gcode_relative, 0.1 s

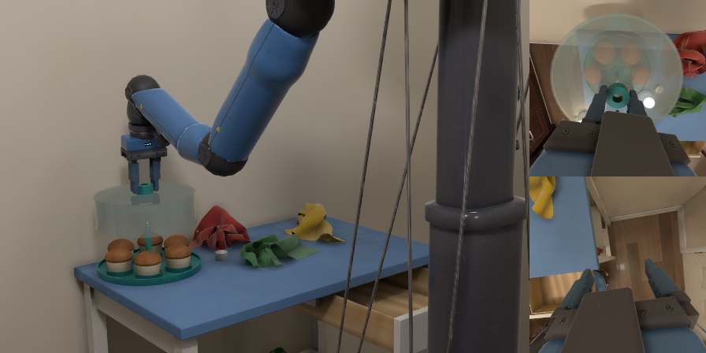R 326 -488 1003, 41 4 -91, 9 -100 0, 94. L 645 255 1021, 12 -1 -99, -9 -100 0, 39. Base. Camera -983 1012 1401, 81 -55 -20, -56 -83 -3

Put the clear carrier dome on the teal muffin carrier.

T2 G91 G1 X0.0 Y-0.4 Z-9.6 A0.0 B0.0 C0.0 S0.0
